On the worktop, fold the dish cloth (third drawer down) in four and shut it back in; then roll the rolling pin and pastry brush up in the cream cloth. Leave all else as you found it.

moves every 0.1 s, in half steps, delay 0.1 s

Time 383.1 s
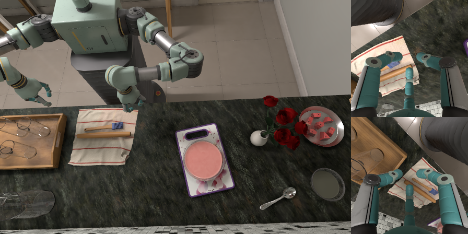C569 R341696351500600500597500523033t500475647i521512646m478513647e275652370 L440709349500600500600500506034t500525646i522488646m479488647e506660370

hold
R503498503
R507506503500502500500 L499502504
R516518504500504500500 L496510505
R529542507500508500500 L490522504
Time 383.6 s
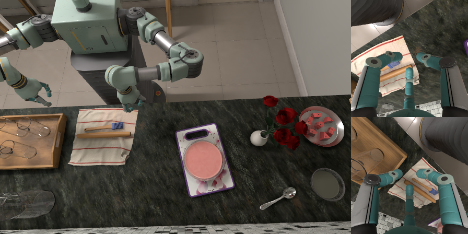C569 R341696351500600500597500522033t500475647i521512646m478513647e275652370 L440709349500600500600500506034t500525646i522488646m479488647e506660370

R546564510500512500500 L484534507
R559588513500516500500 L479548509
R569606515500520500500 L474562511
R569618515500520500500 L473576513500502500500
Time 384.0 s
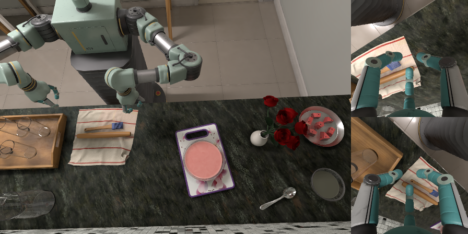C569 R346705351500600500599500517033t500475647i521512646m478513647e279658365 L438713349500600500600500506034t500525646i522488646m479488647e505663369

R563626514500520500500 L471586512500504500500
R549626511500516500500 L474592511
R535620510499514497500 L477596510500504500500
R523604507 L481588510500504500500
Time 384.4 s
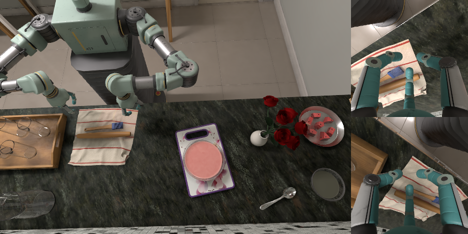C569 R357724353499600500600501507033t500475647i521512646m478513647e287671357 L434726351500600500600500504034t500525646i522488646m479488647e502671366

R513584505 L486574507
R507558505500502500500 L493552506
R503536503 L499534504
R501518503 L501518503
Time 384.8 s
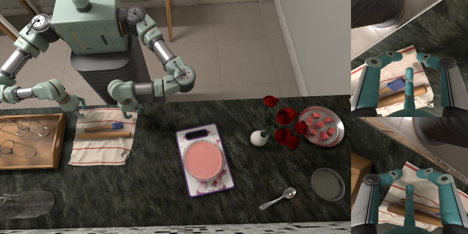C569 R359739354500600500600500503033t500475647i521512646m478513647e290682356 L431739351500600500600500503034t500525646i522488646m479488647e500680365

hold
hold
L499498502
hold
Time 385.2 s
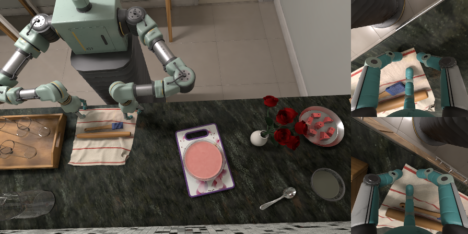C569 R360741354500600500600500503033t500475647i521512646m478513647e290683357 L431741352500600500600500503034t500525646i522488646m479488647e500682365

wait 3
R499498502 L499498502
R499500502 L499500502
R499502502 L499502502
R501504503t500504500i497498500m504497500 Lt500497500i497502500m503502500
Rt500505500i496498500m505497500 L501502503t500496500i496502500m504502500
Rt500505500i496498500 L501500503t500496500m504502500
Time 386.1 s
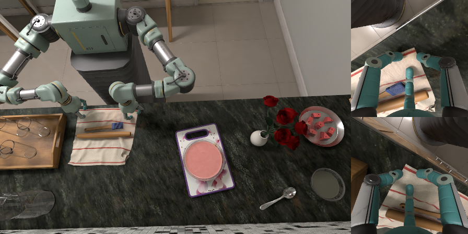C569 R360742354500600500600500503030t500477647i520511646m480512647e290684357 L431742351500600500600500503031t500523646i521488646m480488647e500682365

Rt500505500i496498500m505497500 Lt500496500i496502500m504502500
Rt500505500i496498500m505497500 Lt500496500i496502500m504503500
Rt500505500i496498500 Lt500496500i496502500m505503500
Rt500505500i496498500m505497500 L501500503500500500500t500496500i496502500m505503500
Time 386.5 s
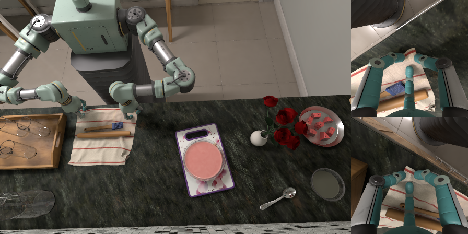C569 R360742354500600500600500503018t500484647i516509646m485508647e290684357 L431742351500600500600500503022t500518646i517490647m483490647e500682365

R499502504t500505500i496498500m505497500 Lt500496500i496503500m505503500
Rt500505500i496497500m505497500 Lt500496501i495503500m505503500
Rt500505500i496497500m505497500 Lt500496500m506503499
Rt500505500i496497500m505497500 Lt500495500i495503499m506503499
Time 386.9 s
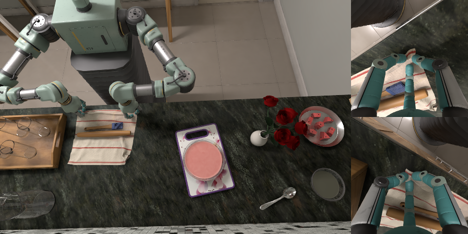C569 R360742354500600500600500503008t500490647i512507647m490506647e290684357 L431742351500600500600500503013t500514647i513492647m487493647e500682365

Rt500506500i496497500m503498500 Lt500494499i495503499m506503499
R499502504t500506499i495497500m501500499 L501502503t500495500i495504500m505503500
R499502504t500502499i495497500 Lt500495500m504502500
Rt500504498i498498498m503498498 Lt500495500i500501500m505503500
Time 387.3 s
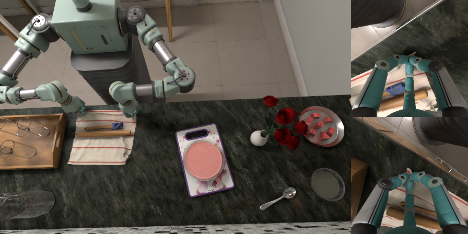C569 R360742354500600500600500503004t500493648i509506648m490506648e290684357 L431742352500600500600500503002t500508647i509494647m493496647e500682365

Rt500513493i487491491m515491491 L502502501t500494499i500501499m506503499
R500502500t500522487i477485482m526484482 L502502501t500493499m505502499
Rt500528481i469481473m533480472 Lt500493496i491506495m509505494
L500500504t500484489i478513486m520513484
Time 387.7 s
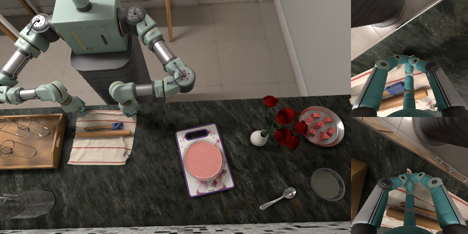C569 R360742354500600500600500503002t500494647i508506647m492506647e290684357 L431741351500600500600500503000t500505648i510494647m495496648e500682365

Lt500475483i469519476m530519473
Lt500474482i468519473m533520470
L501500503
hold
hold
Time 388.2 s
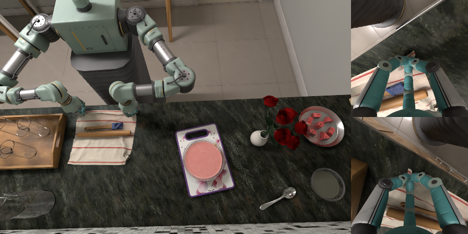C569 R360742354500600500600500503001t500494647i507506647m492506647e290684357 L431742352500600500600500503000t500504647i506496646m496495647e500682365

R500494500 L500494500
R501486496 L498488495
R501472487 L494476489
R503456477 L490464481
R503442467 L489454474
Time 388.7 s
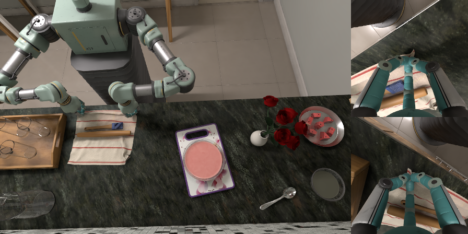C569 R360740352500600500600500503001t500494647i507506647m492506647e290683356 L431740350500600500600500503000t500504647i506496646m496495647e500681365

R504434458 L487450467i470517474
R504436448 L491452458
R504444435 L493458448
R502458423 L496466438
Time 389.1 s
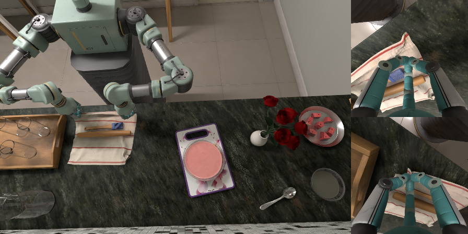C569 R360731345500600500600500503001t500494647i507506647m492506647e291676355 L429733345500600500600500503000t500504647i506496646m496495647e497676363

R503472417 L498476435
R501488416 L500488435t500478485i473515478m528518475
R501502421 L501498438t500484490i480511486m521514483
R501518427 L502510445t500491494i488506492m513509490
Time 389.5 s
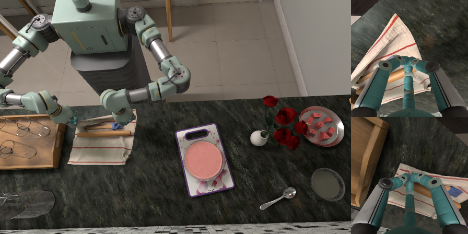C569 R360727333500600501600500503001t500494647i507506647m492506647e293672354 L429730335500600500600500503000t500504647i506496646m496495647e495673361

R502530434 L502516451t500498498i496501498m505504497
R501536442 L503522460t500498498i497501498m504503497
R501536453 L503522467i497501498
R501528466 L501516477t500497498i496501498
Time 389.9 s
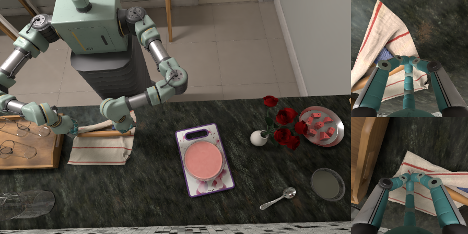C569 R361731322500600501600500503001t500494647i507506647m492506647e297673352 L429732327500600500600500503000t500506647i508496646m494495648e492673359

R501518477 L500510483
R501508487 L499504491
hold
hold
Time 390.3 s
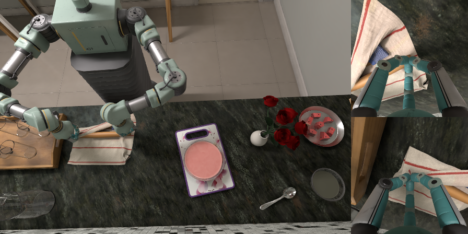C569 R361734318500600500600500503001t500494647i507506647m492506647e299675351 L429734324500600500600500503000t500506646i508496646m494495647e491674358

hold
hold
hold
hold
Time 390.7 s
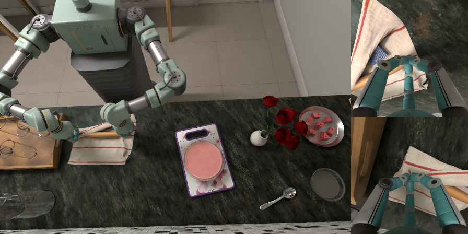C569 R361734318500600500600500503001t500494647i507506647m492506647e299675351 L429735323500600500600500503000t500506646i508496646m494495647e490675358

hold
L500494506500506500500
L499492513500512500500t500502499i500499499m500500498
L499484525500524500500t500513501i509494501m490495500
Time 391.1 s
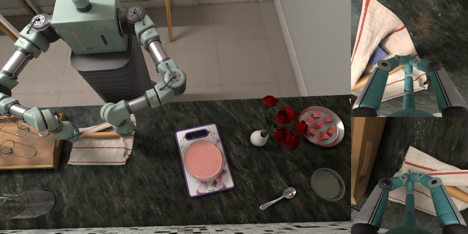C569 R361734318500600500600500503001t500494647i507506647m492506647e299675351 L429734324500600500600500501000t500506646i508496646m494495647e490675358

L496478537500536500500t500517500i515490501m483491500
L493476549500550500500t500518500i514491501
L492478559500560500500t500510500
L489488567500568500500i504498500
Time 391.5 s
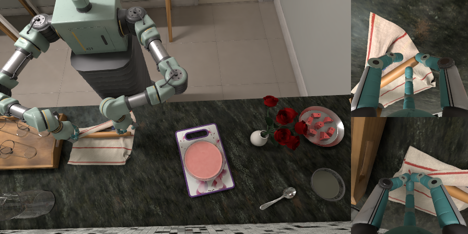C569 R361734318500600500600500503001t500494647i507506647m492506647e299675351 L429732329500600500598500482033t500525646i521487647m480487647e492672359

L487498570500570500500m498500500
L486510574500570500500
L485518571500568500500t500499500i500501500
L484526567500562500500
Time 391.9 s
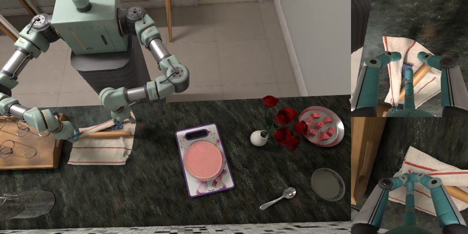C569 R361734318500600500600500503001t500494647i507506647m492506647e299675351 L427732340500600500585500447038t500527647i523486647m477486647e494670360

L486534557500552500500i499501500m501501500
L489538543502538501500
L493540529502524501500
L498534516
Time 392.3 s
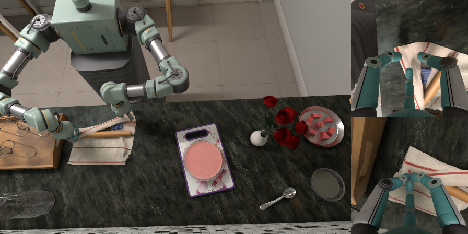C569 R361734318500600500600500503001t500494647i507506647m492506647e299675351 L424737348500600500568500426036t500526647i522487647m478487647e493672360

L499526508500506500500
hold
hold
hold
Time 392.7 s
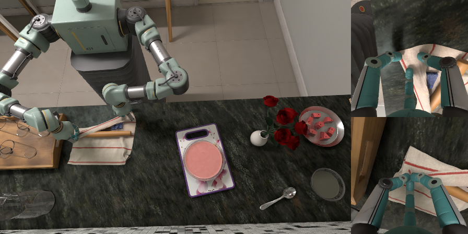C569 R361734317500600500600500503001t500494647i507506647m492506647e299675351 L424741349500600500565500424036t500526647i522487647m478487647e493675360

hold
hold
L501500503
L501502503
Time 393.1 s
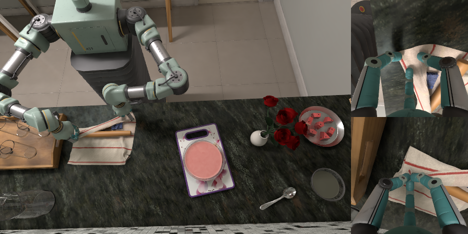C569 R361734318500600500600500503001t500494647i507506647m492506647e299675351 L424742349500600500564500424036t500526647i522487647m478487647e493675360

hold
L501504503
hold
L501502503t500497500i498501500m503502500
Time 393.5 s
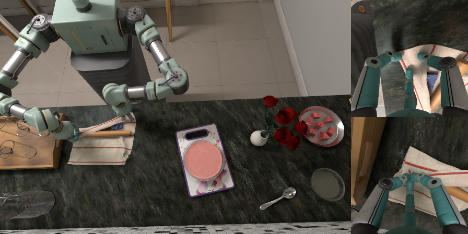C569 R361734318500600500600500503001t500494647i507506647m492506647e299675351 L424742349500600500564500424035t500526647i522487647m478487647e493676360

Lt500495500i496502500m505503500
Lt500495500
Lt500495500i495503500m506503500
Lt500495500i495503500m506503499
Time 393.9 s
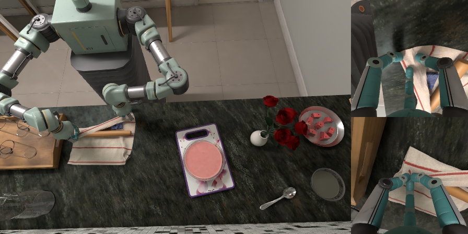C569 R361734318500600500600500503001t500494647i507506647m492506647e299675351 L424742349500600500564500424028t500521647i519489647m480489647e493676360

Lt500495500i495503500m502501499
Lt500495500i495503500
Lt500495500i495503500
Lt500495500i495503500
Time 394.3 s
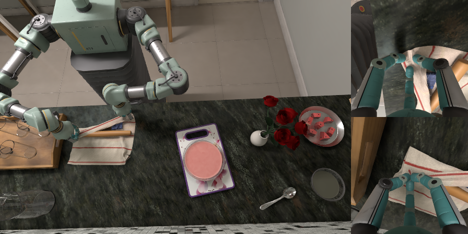C569 R361734318500600500600500503001t500494647i507506647m492506647e299675351 L424742349500600500565500424019t500515647i515492647m482490647e493676360

Lt500495500i495503500
Lt500495500i495503500
Lt500495500i495503500
Lt500494500i500500499
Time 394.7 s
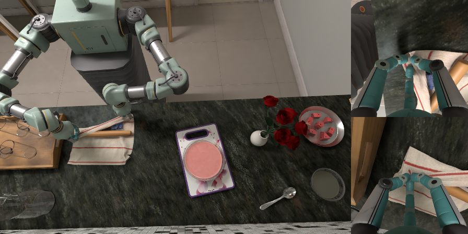C569 R361734318500600500600500503001t500494647i507506647m492506647e299675351 L424742349500600500565500424012t500509647i510494647m482490647e493676360

L500500500t500494499
Lt500494499
L499502502t500493496i490507495m509505496
Lt500485490i478514486m520512488
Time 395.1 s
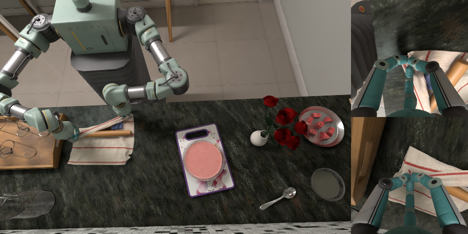C569 R361735318500600500600500503001t500494647i507506647m492506647e299675351 L424742349500600500565500424008t500504647i510493646m483490646e493675360

Lt500477482i469519475m529517479
Lm523514482
R499500502 Lt500479484m522514483
Lt500479485
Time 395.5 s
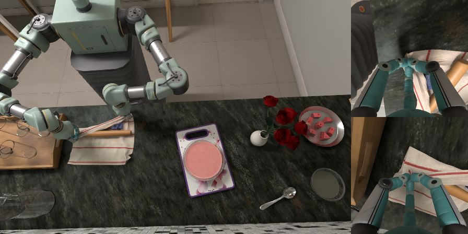C569 R361734318500600500600500503001t500494647i507506647m492506647e299675351 L424742349500600500565500424000t500502645i503493645m491493643e493676360

L501502503
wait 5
L500498500
L500494500
L501486496
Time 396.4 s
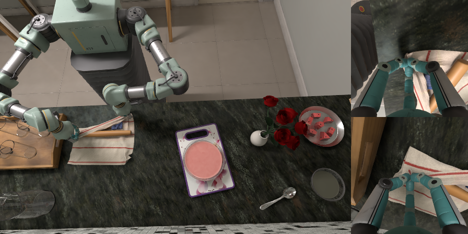C569 R361735318500600500600500503001t500494647i507506647m492506647e299675351 L424742349500600500565500424000t500502645i502493644m491493643e493676360

L503476493
L505466487
L506458479
L510458465
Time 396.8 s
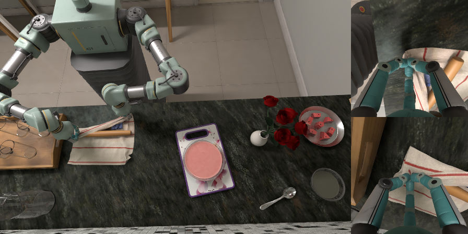C569 R361735318500600500600500503001t500494647i507506647m492506647e299675351 L425739347500600500565500424000t500502645i502493644m491493643e493674360

L512458453
L515468441
L515476435
L514490432
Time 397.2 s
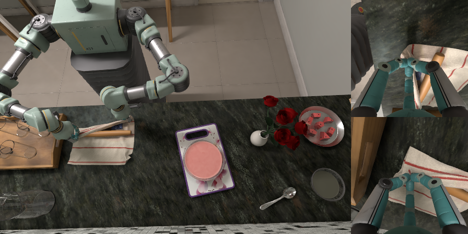C569 R361735318500600500600500503001t500494647i507506647m492506647e299675351 L426733340500600500565500424000t500502645i503493645m491493643e494669360

L511500433
L509508439
L508512447
L507512462
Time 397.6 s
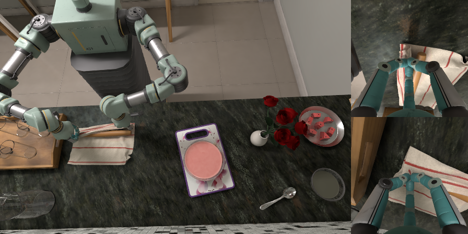C569 R361735318500600500600500503001t500494647i507506647m492506647e299675351 L428733329500600500565500424000t500502645i503493645m491493643e492668359

L504508474
hold
hold
hold
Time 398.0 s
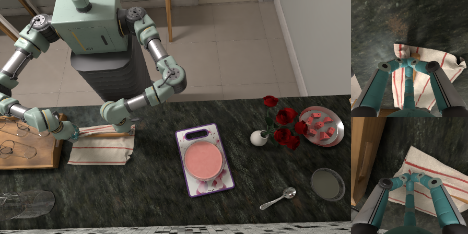C569 R361735318500600500600500503001t500494647i507506647m492506647e299675351 L429735325500600500564500424000t500502645i503493645m491493643e491669358

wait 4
Rt500524483i473482476m529482475 L501500503t500481487i478517480m520513486
Rt500510491i486490487m516489487 Lt500495494i490509491m510507494
Rt500491498i504500497m497500497 Lt500513500i508499500m496499502
Rt500484500i512506500m489506500 Lt500520502i515495502m488493505
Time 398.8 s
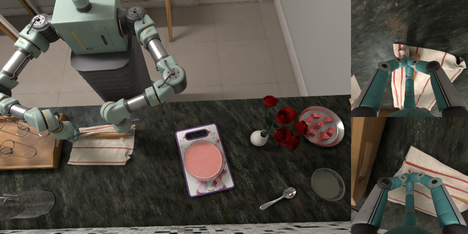C569 R361735318500600500600500503002t500493646i508505646m492505646e299675351 L429735325500600500565500424000t500504644i504493645m492496642e491669358

Rt500483501i514507502m487508501 Lt500518502i515495502
Rt500489501i511506502 Lt500510502
Rt500497500m496502500
Rt500501500i504503501 Lm497498501
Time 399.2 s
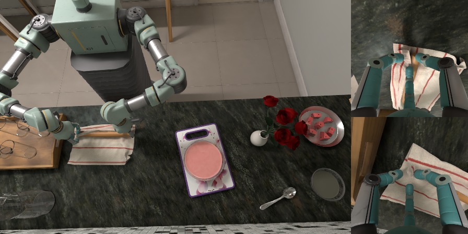C569 R361735318500600500600500503030t500476646i519510645m480512646e299675351 L429735325500600500565500424028t500523646i518489646m482490646e491669358

R502496501t500499500i505504501m499501500 L500494500t500502500i503499501m495497501
R501490498i505504502 L501490498
R501482496i505504502 L500480496i502499500m496498500
R501468492i503504501 L499468491m499500500
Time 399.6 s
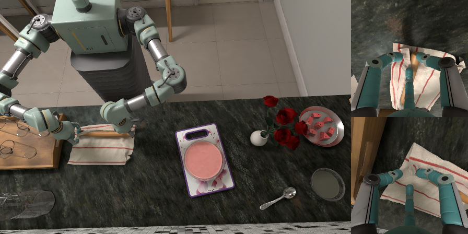C569 R361734317500600500600500503034t500475646i523513647m479513646e299675351 L429734325500600500565500424034t500524647i521488647m478487647e491669358

R503458486500494500500i500501500 L500458485m501501500
R504452480500484500500i498499499 L497452475500498500500
R505456472500472500500i497498499 L495454464500496500500
R506464464498460499500 L492464454500494500500
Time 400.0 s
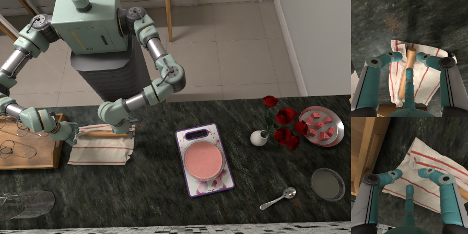C569 R361728315500600500600500507036t500475646i524514647m479513646e300671350 L429729322500600500565500424034t500525647i522488646m478487647e490666358

R508474458500448500500 L491474447500492500500
R511480457498440499500 L491482442500492500500
R511484455500436500500 L489486440498492499500
R511486455498434499500 L490486438498490499500
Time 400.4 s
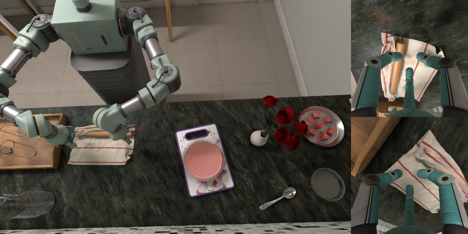C569 R362725308500600500594500533034t500475646i522513646m479513646e304667349 L427725313500600501568500427034t500525647i522488646m478488647e485663356

R511486457500436500500 L489486442498490499500
R510488463497442501500 L489488446
R508488469498452499500 L492490456500494500500
R506492479498464499500 L493492469
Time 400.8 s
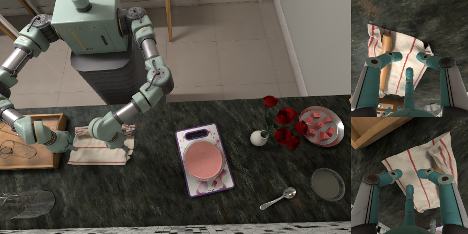C569 R364723301500600500578500562034t500475646i522513646m479513646e309663347 L426723304500600500571500430034t500525647i522488646m478488647e477661353

R503494486500476500500 L497494481500496500500
hold
R503496499
hold
